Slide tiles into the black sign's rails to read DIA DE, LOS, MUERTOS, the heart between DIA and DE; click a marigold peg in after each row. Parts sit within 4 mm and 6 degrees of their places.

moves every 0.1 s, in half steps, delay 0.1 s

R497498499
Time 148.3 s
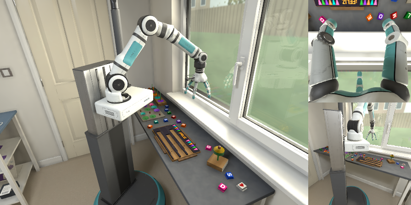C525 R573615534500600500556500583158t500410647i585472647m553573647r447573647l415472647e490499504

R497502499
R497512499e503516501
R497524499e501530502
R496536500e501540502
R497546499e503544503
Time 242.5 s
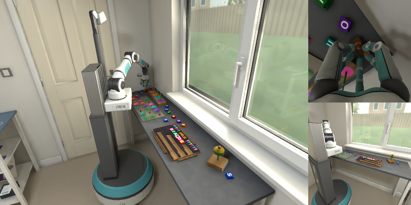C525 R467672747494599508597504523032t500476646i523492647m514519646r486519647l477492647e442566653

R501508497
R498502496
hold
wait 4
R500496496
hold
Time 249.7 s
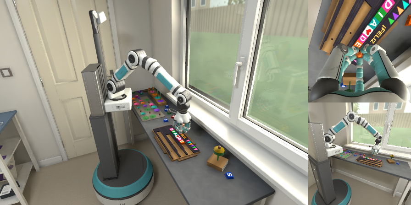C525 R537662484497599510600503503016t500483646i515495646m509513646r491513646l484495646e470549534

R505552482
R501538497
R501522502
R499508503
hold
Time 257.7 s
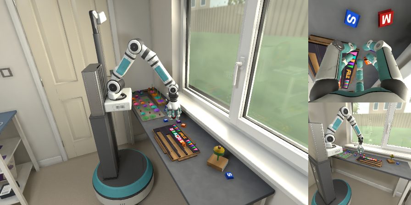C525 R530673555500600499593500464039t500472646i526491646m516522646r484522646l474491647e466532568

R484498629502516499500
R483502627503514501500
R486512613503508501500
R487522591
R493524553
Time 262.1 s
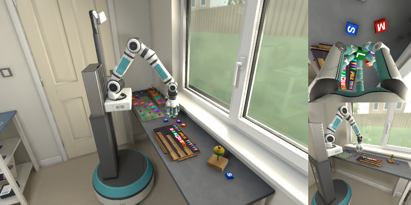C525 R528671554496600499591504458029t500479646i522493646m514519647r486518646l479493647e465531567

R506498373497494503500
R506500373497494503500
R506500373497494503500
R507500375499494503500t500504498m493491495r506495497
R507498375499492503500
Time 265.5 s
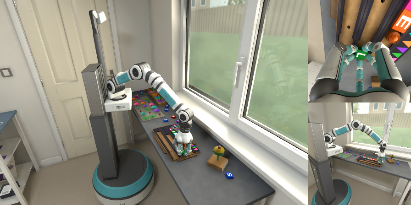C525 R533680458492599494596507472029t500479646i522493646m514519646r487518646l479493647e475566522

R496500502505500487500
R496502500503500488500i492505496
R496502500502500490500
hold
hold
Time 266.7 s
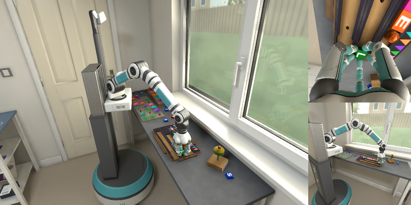C525 R533681458501600498596498473030t500479646i523493647m514520647r486519647l478493646e472563521

R497498503m501501500r500501499
R495498509503500501500t500497500i502499500m502503500r498502499l496499500
R489496524510500502500t500496500m503503500r498502499l497499500
R482492543516500506500t500497500m503503500r499502500
R474490566521500508500t500499500m501501500r500501500
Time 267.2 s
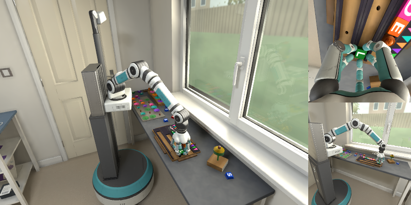C525 R531681462500600503596501473037t500475646i525492647m516522646r484521646l475492646e472562521

R471490583524500509500t500499500m500499500
R467494591518500507500
R466494593511500504500t500499501
R465496594r499500501
R466496591
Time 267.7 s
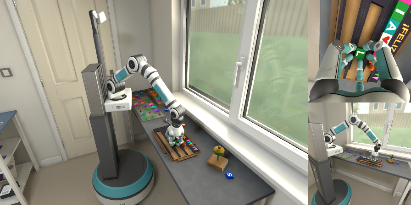C525 R523679485494598518596511473038t500473646i526492647m516522646r484522646l474492646e470554527

R467498589
R470498581
R476498561
R484498539t500499500
R492498521
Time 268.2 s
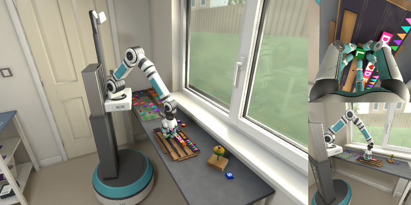C525 R516679506494598517596511473039t500473647i526492647m516522646r483522647l474492646e466543538

R495498509
hold
hold
R498498501
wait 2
R498492501498504501500
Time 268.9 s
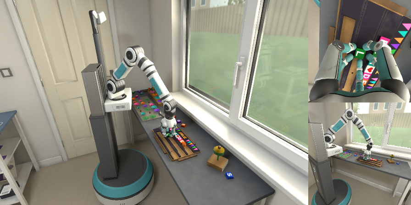C525 R515679508493598518596511473039t500472647i526492647m516522646r483522647l474492646e466542539

R501486506498510501500
R509484525494522501500
R518484547490536502500
R534488577488544503500
R547494602486548502500
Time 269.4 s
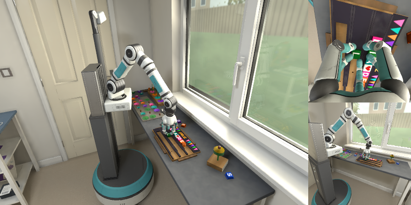C525 R517676513495599514590511457039t500472647i526492647m516522646r483522647l474492646e465538544

R552498615487550499500
R553498617488552498500
R553498617488550498500
R552500615490544498500
R546504600495530498500
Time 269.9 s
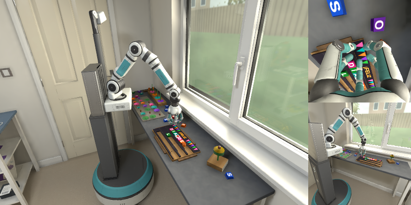C525 R532676543498600503560503420039t500472647i526492647m516522646r483522647l474492646e470536561

R536510578499518498500
R523512547
R509512520
hold
R499500498499500498500
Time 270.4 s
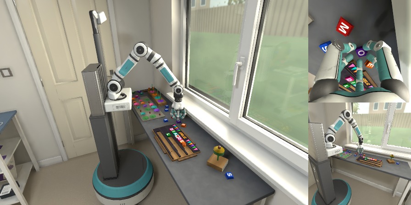C525 R541679561499600500547500412039t500472647i526492647m516522646r483522647l474492646e475539570

hold
hold
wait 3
R498498496
hold
hold
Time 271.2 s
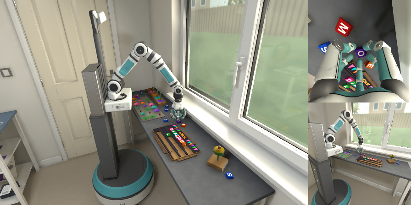C525 R541679561500600500547500412039t500472647i526492647m516522646r483522647l474492646e475539570

hold
R501500493
R504502485500498500500
R504514483
R503526486500498500500
R501524493
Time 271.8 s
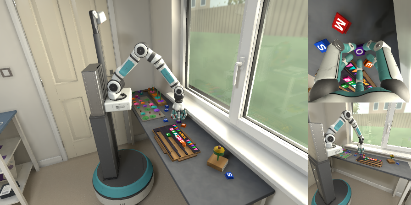C525 R542680559500600500548500412039t500472647i526492647m516522646r483522647l474492646e477540568

R499516498
R497508499
hold
hold
hold
R500500500t500504500i496501500m498498501r503497500l503501501
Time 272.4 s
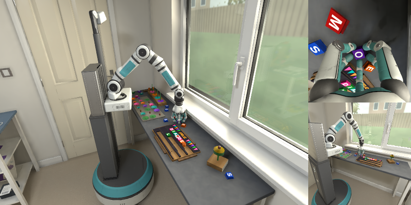C525 R542685558500600500549500413039t500472647i526492647m516522646r483522647l474492646e479542567

Rt500505500i495502500m497497501r504496500l504501501
R498500501t500505500i495502500m497496500r504495500l505501500
Rt500505500i495502500m496495500r503496500l506502500
Rt500503499i496501498m497496498r503495498l505501498
R497498499t500506497i491502495m495493495r506491494l509503495
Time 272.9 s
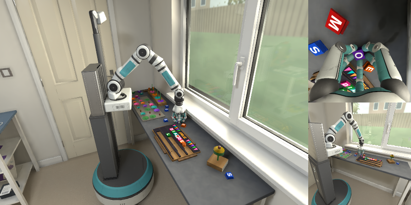C525 R542685558500600500549500413031t500477647i522493648m514519648r486520648l478493648e479542568

R499490498t500507496i489503494m494492494r507490493l510503494
R499474494502500499500r506491494
R496452476502498499500r505492495
R493440453l510504495
R491448419501496497500
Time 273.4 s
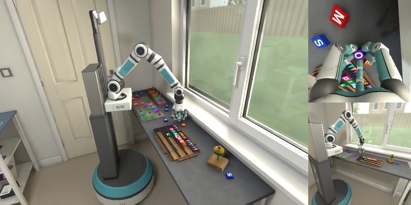C525 R542678554500600500549500413030t500477647i522493647m514519647r487519646l478492647e476540567

R490464391502494495500
R490482376502494495500
R491492373500494496500
R488498372500494496500
R486500373500494496500
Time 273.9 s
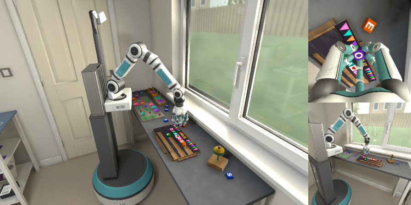C525 R540671523505600502554499416030t500477647i522493647m514519647r487519646l478493647e470538555

R487500375500494496500t500504498i492503496m497494497r502494498l507503497
R489498374500494496500
R489498374499494494500
R489498374499494494500r502493497
R487500375500494496500
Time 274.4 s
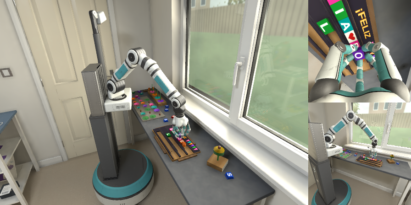C525 R536671488509600504559498419030t500477647i522493647m514519647r487519647l478493647e469545538

R489504378
R491516395499498498500
R492528416
R494526450t500506497i491503495m496493497r504492496l508504496
R496516482t500505497i492503495m497494497r503493496
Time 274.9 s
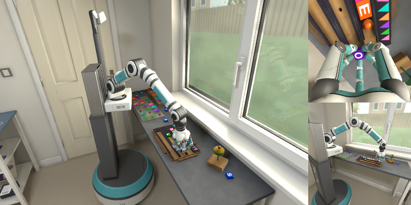C525 R534676459511599505561498421030t500477647i522493647m514519646r487519647l478493647e469559521

R497504497t500504498i492503496r503493497l507503497
R498500501m497495497
hold
hold
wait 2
R497496503
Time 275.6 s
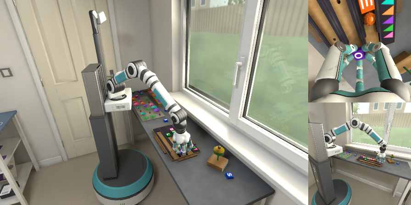C525 R534678458511599505561497421030t500477646i522493646m514518646r486519647l478493647e469561520

R498496505
hold
hold
hold
R497502503497502499500
R500508504497506499500
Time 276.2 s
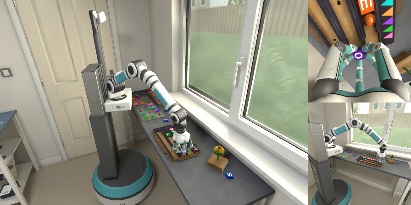C525 R534678459511599505561497421030t500477646i522493646m514518646r486519647l478493647e469561520

R499508503497504499500
R498508501
R496504502499500503500m496496498l508503496
R494500501498500505500
R496500502496500511500i493502497m496495497r504494496
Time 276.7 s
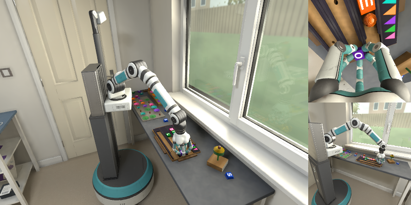C525 R534680459511599502559496419030t500477646i522493646m514519646r486519647l478493647e470562520

R499500503495500513500
R502502504494500511500
R501502502495500509500
R501500502498500505500
Rt500505498i492503496m495494497r504493497
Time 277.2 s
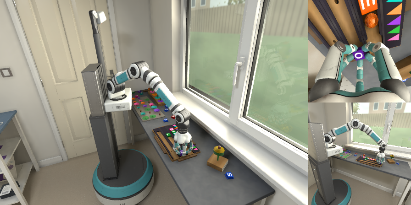C525 R534681459501600498559498419030t500477646i522493647m514519646r487519646l478493647e473564521

Ri491503496m495493496r505492496l510503495
Rt500506497i490503495m494492496r506491496l511503495
hold
R497498503t500503498i494502497m496495497r503494497l507502496
Rt500499500i500500499m500500499r500499499l501500499
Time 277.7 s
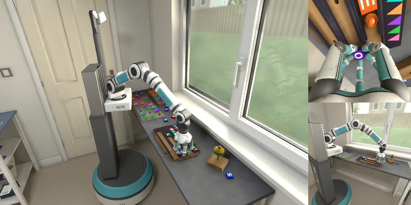C525 R534681459500600498559499419030t500477646i522493646m514519646r487519647l477493647e473564521

Rt500496501i504499500m502503500r497503500l497499500
Rt500496500i505499500m503504500r497503500l496499500
R497496503502500499500t500496500r497503500l496499500
R495496509503500501500t500498500i504499501
R488494527511500504500i501499500l499500500
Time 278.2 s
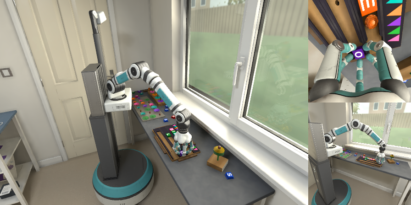C525 R534681459500600499559499419039t500472646i526492646m516522646r484522646l474492646e473564521

R481492552518500505500t500501500
R473492573522500506500i499500500
R468492588523500507500r500499500
R466492593516500506500
R465494594508500503500
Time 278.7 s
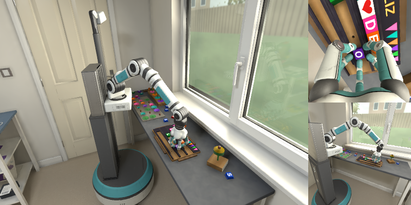C525 R528679477494599516559516421039t500473646i526491646m516522646r483523646l473492646e472559524

R464496592
R467498584
R475498563
R483498542
R489498524
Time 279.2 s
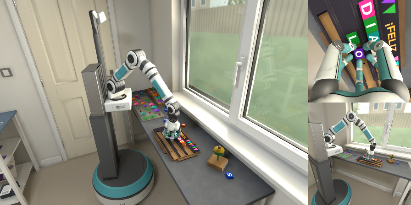C525 R520679499494598517559518421039t500473646i526491646m516522646r483522646l473492646e468547534

R494498511
hold
hold
R499490503500504500500
R499478503496510500500
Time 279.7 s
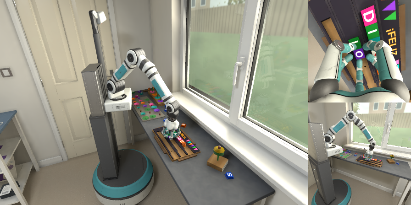C525 R519679501494598518558518421039t500473646i526491646m516522646r483522646l473492646e468545536

R496466502489524500500
R496462502485540500500
R499472503482550499500
R499488503481552497500
R496496502484542498500
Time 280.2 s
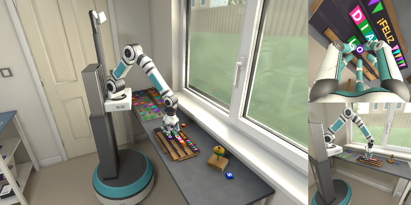C525 R519672501498600507529507405039t500473646i526491646m516522646r483522646l473492646e463538541

R496498502490528498500
R498498501495514498500
hold
hold
hold
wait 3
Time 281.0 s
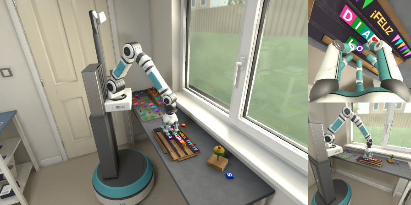C525 R519672501500600500511500401039t500473646i526491646m516522646r483522646l473492646e462536544

R497500499
hold
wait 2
B501497500
B503488500
B506476500
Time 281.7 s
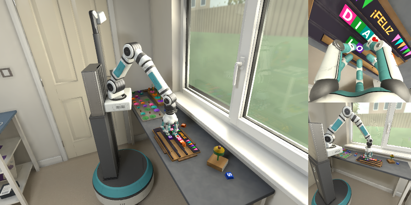C525 R519672501500600500511500401039t500473646i526491646m516522646r483522646l473492646e462536543

B509463500
B511453500
B513446500
B514442500
B514440500
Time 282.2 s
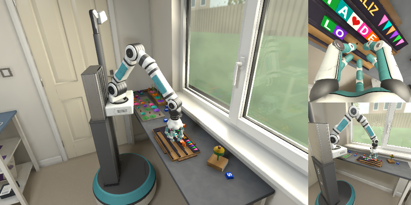C525 R526672480500600500511500401039t500473646i526491646m516522646r483522646l473492646e469536523

B514441500
B513445499
B511452499
B509461500
B507472500
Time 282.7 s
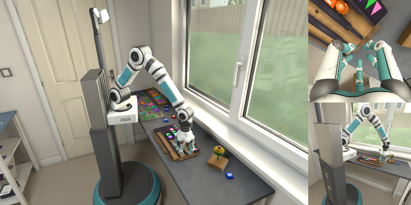C525 R536672449500600500511500401039t500473646i526491646m516522646r483522646l473492646e479536492

B504484500
hold
hold
hold
hold
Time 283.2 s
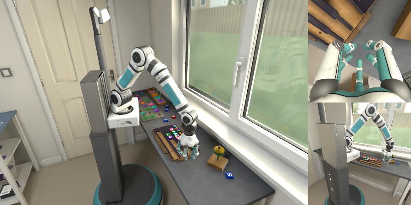C525 R539672442500600500511500401039t500473646i526491646m516522646r483522646l473492646e482536485

hold
hold
hold
hold
R498486501
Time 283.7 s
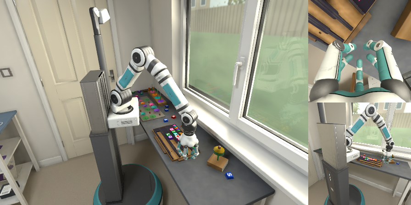C525 R539672442500600500511500401039t500473646i526491646m516522646r483522646l473492646e482536485

R500472496
R509458474500506500500
R522450449500512500500
R541464419500518500500
R558484398500522500500
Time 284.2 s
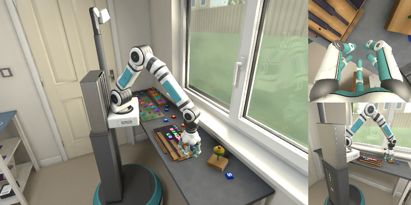C525 R541664436500600500507500400039t500473646i526491646m516522646r483522646l473492646e480535484

R575498402500526500500
R588500422499526498500
R602498453497524499500
R613496479497522499500
R615498498497514499500
